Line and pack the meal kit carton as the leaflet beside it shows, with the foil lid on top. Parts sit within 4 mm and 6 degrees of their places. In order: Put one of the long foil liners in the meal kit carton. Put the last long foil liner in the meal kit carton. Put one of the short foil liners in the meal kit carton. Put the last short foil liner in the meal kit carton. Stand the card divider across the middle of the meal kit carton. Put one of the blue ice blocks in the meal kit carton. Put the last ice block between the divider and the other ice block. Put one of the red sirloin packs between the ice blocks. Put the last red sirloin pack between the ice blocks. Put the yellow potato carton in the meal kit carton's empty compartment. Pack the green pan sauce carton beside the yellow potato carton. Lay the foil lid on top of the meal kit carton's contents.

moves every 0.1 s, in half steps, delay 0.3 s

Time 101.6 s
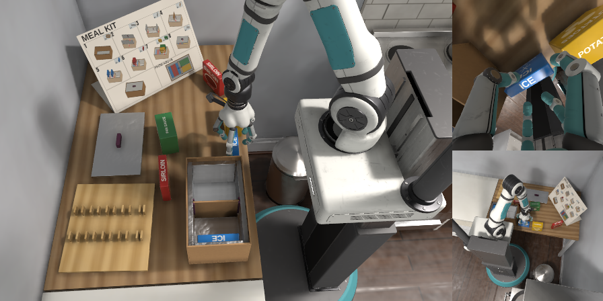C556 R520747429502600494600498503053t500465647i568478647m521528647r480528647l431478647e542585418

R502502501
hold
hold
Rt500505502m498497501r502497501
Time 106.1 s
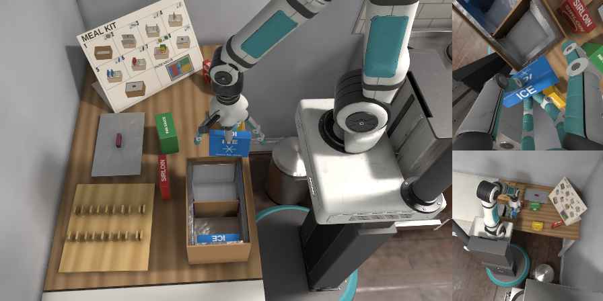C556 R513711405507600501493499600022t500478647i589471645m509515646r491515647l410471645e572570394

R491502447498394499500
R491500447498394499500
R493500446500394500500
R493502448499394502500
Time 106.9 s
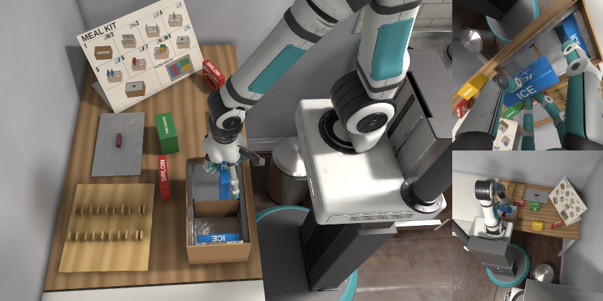C556 R508712381499600508401500485022t500478647i589471645m510515646r491515647l410471645e571570389

R495500448498396499500
R496500453498404499500
R497500461500414500500
R499500470500432500500
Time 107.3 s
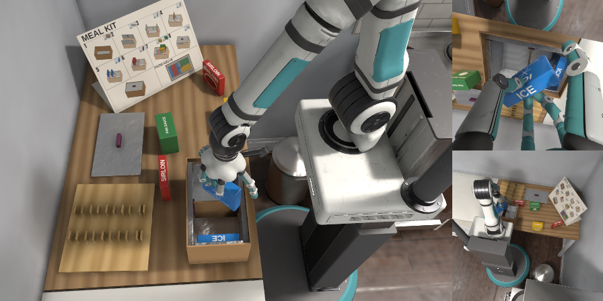C556 R507713368494600505444500417022t500478647i589471645m510514646r491515647l410471645e570570386

R500498479498452501500
R501498490498474501500t500516492r502488495
hold
R501496502
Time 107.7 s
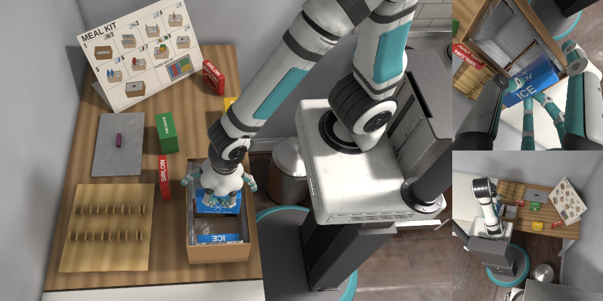C556 R506714360493600501500501400022t500478647i589471645m510514646r491515647l410471645e568571384

hold
hold
hold
R501496504
hold
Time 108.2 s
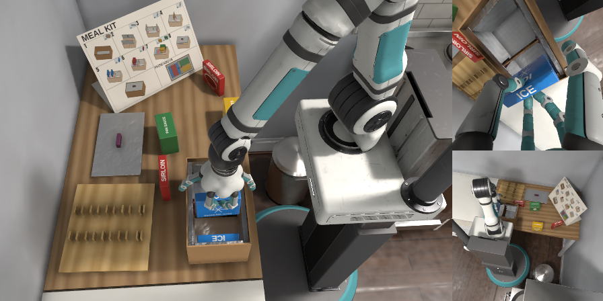C556 R506714359493600499507500400022t500478647i589471645m510514646r491515647l410471645e568571384

Rm498488494r501488494
R503498503
hold
hold
Rt500514493i508497496m499490496r501490496l494498497
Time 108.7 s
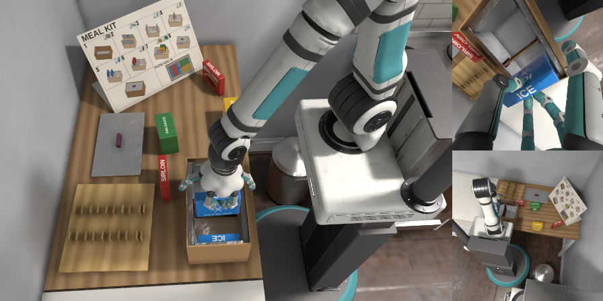C556 R506714359493600499507500400022t500478647i589471645m510514646r491515647l410471645e568571384

Rl493497496
Ri507497496l493497496
Ri507498496l494498496
Ri506498496l494498496
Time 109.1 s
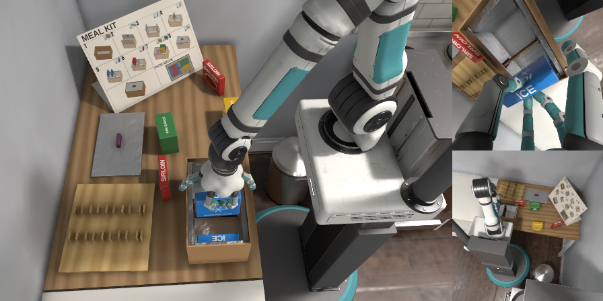C556 R506714359493600499507500400022t500477647i590471644m510514646r491515647l410471645e568571384

Ri506498496m498490495l494498496
Ri504499497l494498496
Ri504499497l495498496
hold
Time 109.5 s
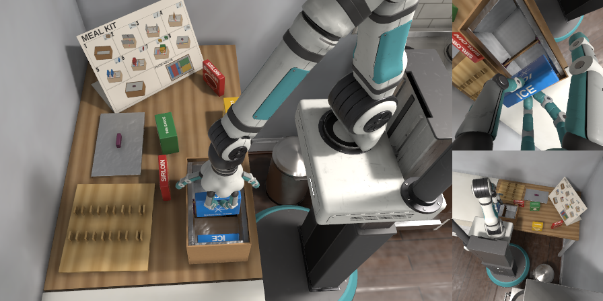C556 R506714359493600499507500400022t500478647i600467639m510514647r490515647l401468640e568571384

hold
Ri504499497l496499496
Ri504499497l495499496
Ri503499497l494499495
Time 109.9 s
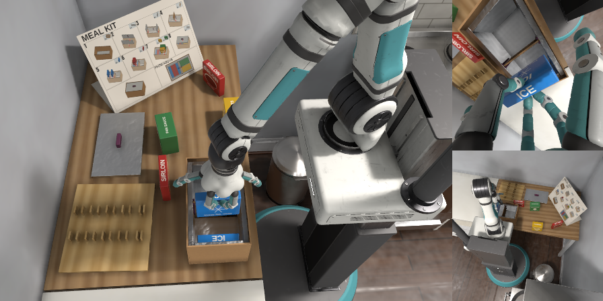C556 R506714359493600499507500400022t500478647i605466635m510514646r490515647l395465635e568571384

Ri503499497
Ri503499497l498499498
Ri503499497
hold
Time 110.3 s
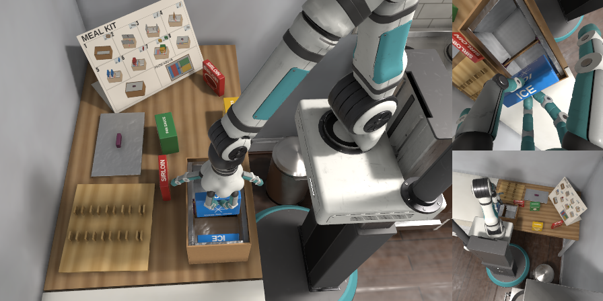C556 R506714359493600499507500400022t500478647i608465633m510514646r490515647l390464631e568571384

hold
hold
R502514501502502501500
R504534499504504501500
R502552499506504500500
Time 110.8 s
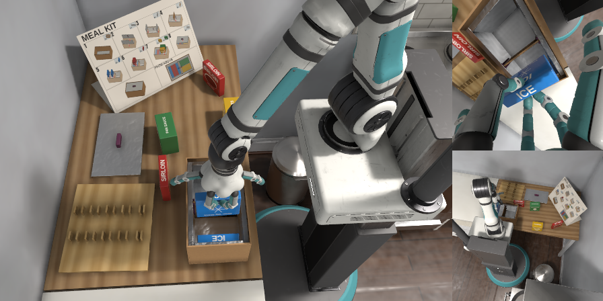C556 R506714359493600499507500400022t500478647i611464629m510514646r490515647l389464629e568571384

R500562500508502500500
R501566498512500502500
R503566497516498501500
R503566497520500502500
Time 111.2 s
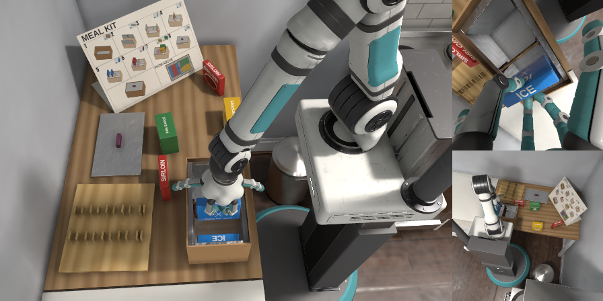C556 R506723358493600504504504400022t500478647i611464630m510514646r490515647l389464629e561573380

R502562499520500502500
R502558501520500502500
R503550503518500503500
R503532503512500502500
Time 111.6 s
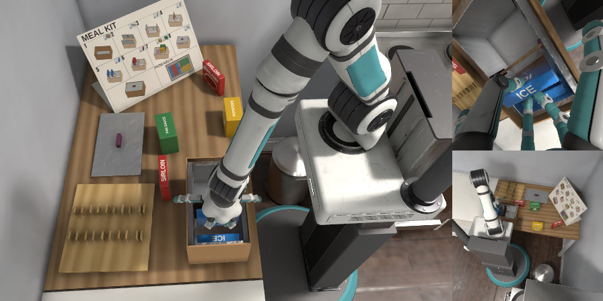C556 R506739358492598517505517402022t500477647i611464630m510514646r490515647l389464629e546581368

R503514503
R503504505
hold
hold
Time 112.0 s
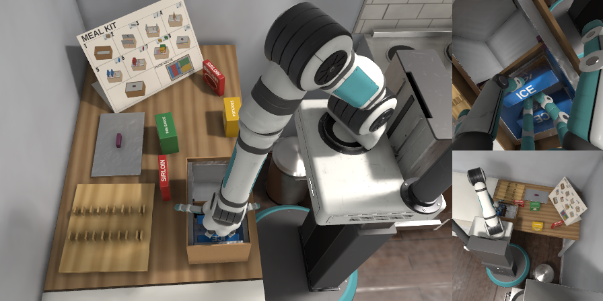C556 R506749358491596528505528404022t500477647i611464630m510514646r490515647l389464629e537591358

hold
R502498501t500507497m499495498r501495498
Rt500499500m500499500r500499500
Rm500501500r500501500
Rm501501500r499501500
Rt500500499r499501500
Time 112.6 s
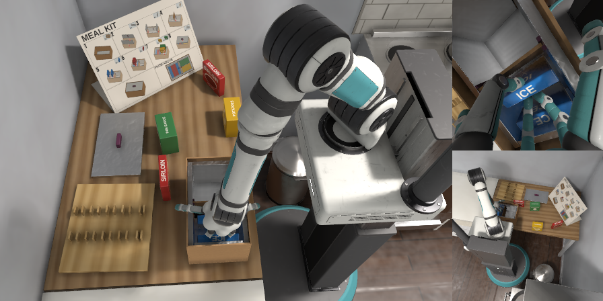C556 R506749358491596528505528404023t500477648i611464630m510514646r490515647l389464629e536592358

Rm502501500r498501500
Rt500496500m504505500r496504500
Rt500496500m506506500r496505500l499500500
Rt500498499i500500501m506507500
Rt500501499i501499500m506508501r498502500
R501496502506500502500t500503500m505508502
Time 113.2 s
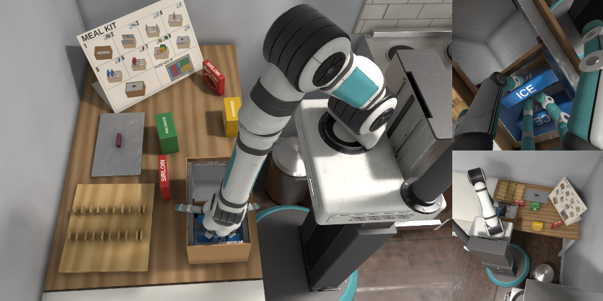C556 R506749358491596528505528404029t500473647i611464630m512516646r488518647l389464629e536592358

R503488505516500503500t500502500r498501500
R502484507522500503500m504507503r499500500
R501484511525500501500m502505502
R502486515523500501500m499500501
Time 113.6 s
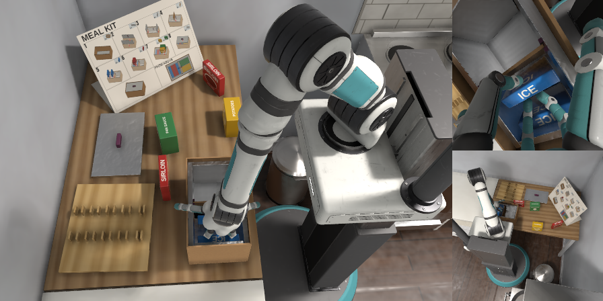C556 R506748359491595531505531405035t500474647i613463629m516520645r486521647l388464629e536592357

R501490517516500501500m497497500
R502488513m497496499
R502480507499500502500m498497499
R502466501487500500500m499498499
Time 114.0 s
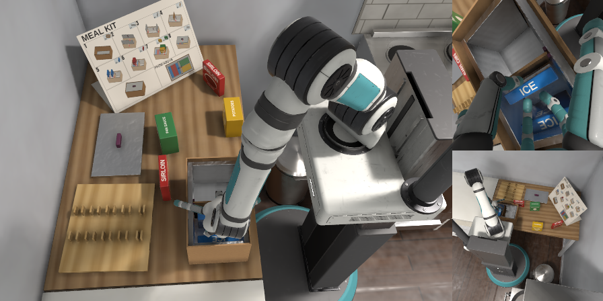C556 R506745361490588546504547412039t500474647i612463629m518525648r485521647l388464629e537593353

R502448499473500498500
R502440499463500497500
R502442499457502495500
R501458498467500498500
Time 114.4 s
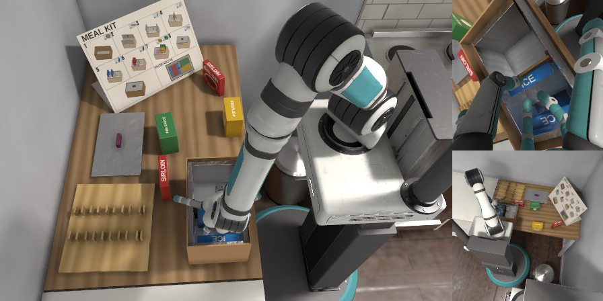C556 R506740362490590542504542410036t500474647i612463629m515521647r485521647l388464629e540589356

R500480500485500500500
R502496501496500499500
hold
R501500502
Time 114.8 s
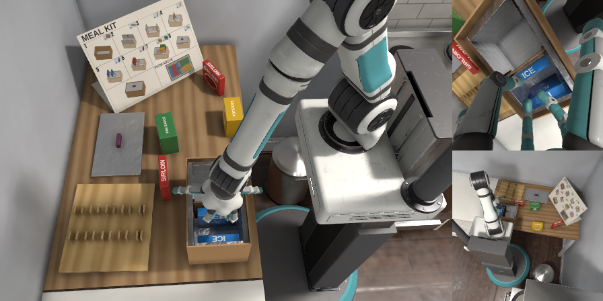C556 R506730361491598518505519402036t500474647i612463629m515521647r485521647l388464629e552578372

hold
hold
R475500528498526499500t500498500m501502500r499502500
R446500555494554498500t500494500m503505500r497505500
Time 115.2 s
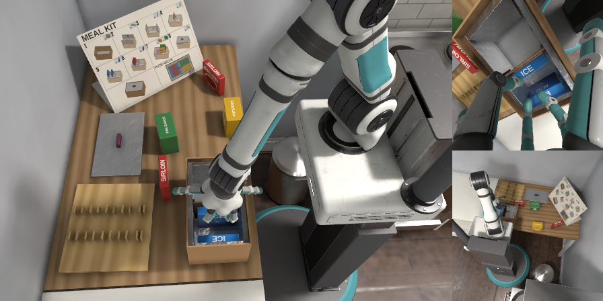C556 R506729360492598517505517402036t500474647i612463629m515521647r485521647l388464629e552577373

R423502575490574499500t500493500m504506500r496506500
R411502586487586500500
R408502591489592501500t500497500
R409502592491592503500m501501500
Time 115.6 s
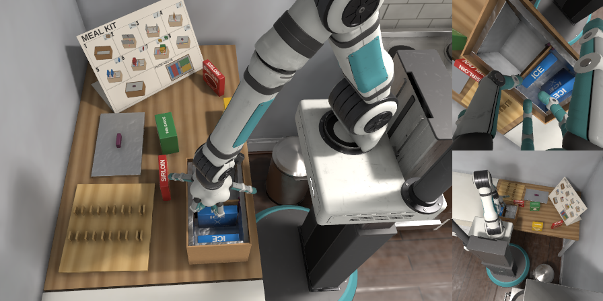C556 R500730366496599516485515402039t500472647i612463629m516523646r484522647l388464629e548579375

R410504590489590507500
R415510587491586508500
R433532570496568507500
R454552547498548506500
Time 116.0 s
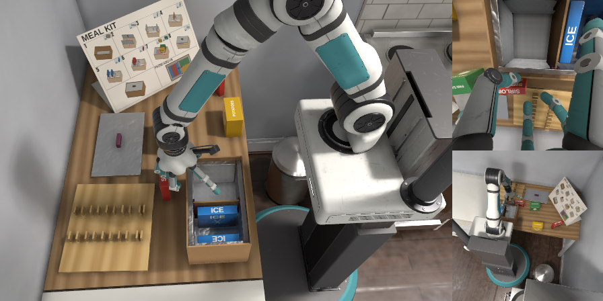C556 R477731387504600505420506441050t500466647i612463629m519527647r481527647l388464629e535584386

R478554525499526504500
R493542508
R501520502501502502500
R504504501
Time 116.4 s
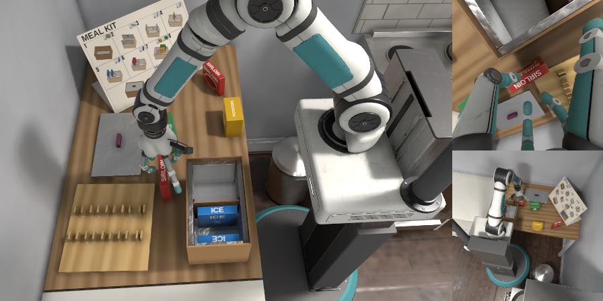C556 R463739401501600500401501484051t500466647i612463629m519527647r481527647l388464629e524593396

hold
hold
hold
hold
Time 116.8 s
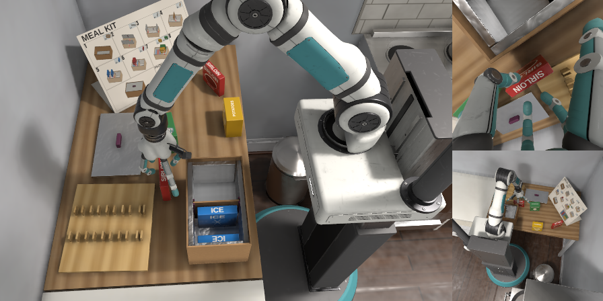C556 R463744401500600500401500486051t500466647i612463629m519527647r481527647l388464629e521597396

hold
R502498499
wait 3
R501512502t500504500m498497500r502497500
R501526502500498500500t500505500m497496500r503495500
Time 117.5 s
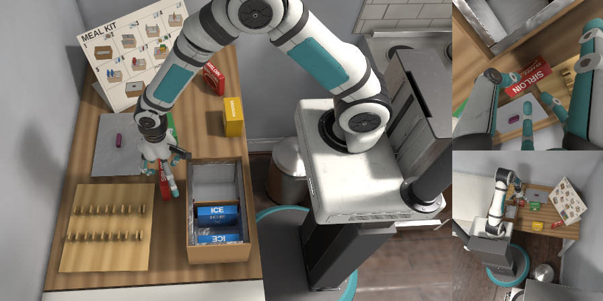C556 R463744401500600500401500486051t500466647i612463629m519527647r481527647l388464629e521597396

R501532502t500505500
R502530501t500505500m497496500r503495500
R502522501t500505500m497496500r504495500
R502514501t500505500m497496500
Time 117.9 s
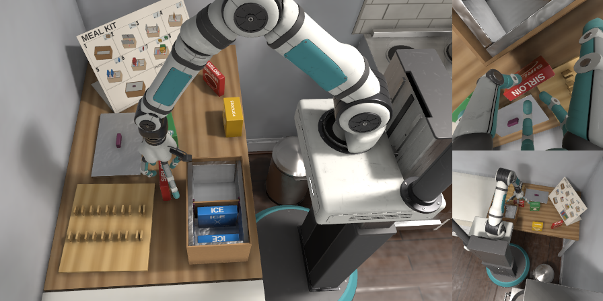C556 R463747401500600500401500485045t500469647i612463629m518525647r482525647l388464629e519599396

Rt500505500m497496500r504495500
Rt500505500m497496500r504495500
Rt500505500m497496500r504495500
Rt500500499m497495500r500499499
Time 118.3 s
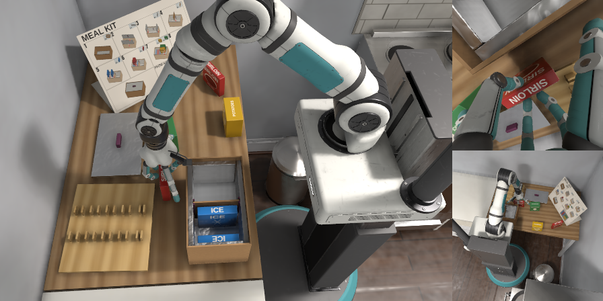C556 R463752401500600500401500485032t500476647i612463629m514520647r486519647l388464629e516602397

Rt500504498m499497498r503495497
Rt500509495i497502503m497494496r505492495l504501503
Rt500515493i494502505m495492495r507489494l506502505
Rt500515493i494502505m494491495r507489494l506502505
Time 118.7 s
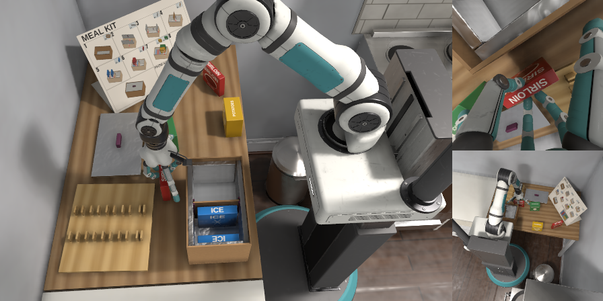C556 R463752401500600500401500485027t500478648i612463629m512517648r488517648l388464629e516603397

Ri494502505r506489494l506502505
Ri494502505m495491495r505488494l506502505
Ri494502505m496491495l506502504
Rt500514493i494502504l506502504
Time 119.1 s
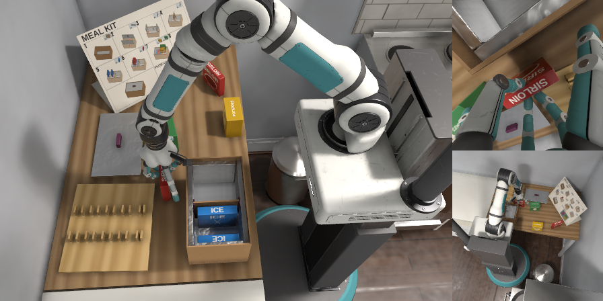C556 R463752401500600500401500485024t500479647i607465634m511517646r490517647l393465634e516603397

Ri494502504l506502504
Ri495502503l507502504
Ri495502503l507502504
R502494501i496502503r504488494l507502504
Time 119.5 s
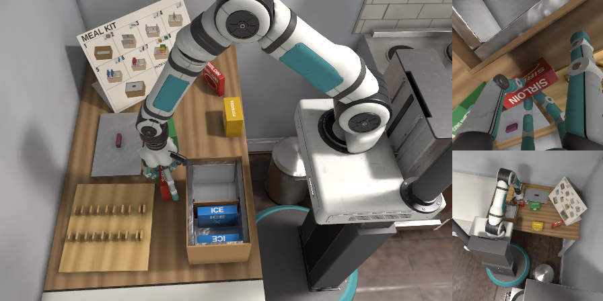C556 R463752401500600500401500485024t500479647i600467640m511516646r490516647l400468639e516603397

R502470501i496501502m497490495l505502503
R501442502
R501416502i499500500l502501501
R504402501i498500500r504487494
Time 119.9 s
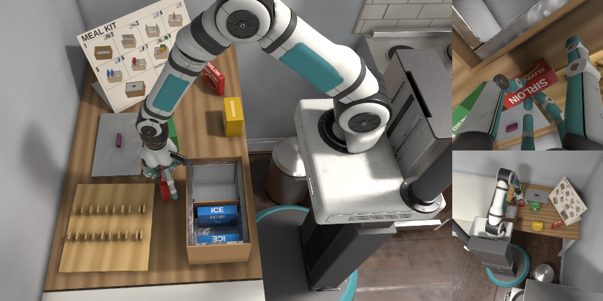C556 R463752401500600500401500485024t500479647i595470643m511516646r489516647l408470644e516602397

R507398498498496499500
R511400491498490499500i497501501
R527406475500476500500
R542416458500460500500
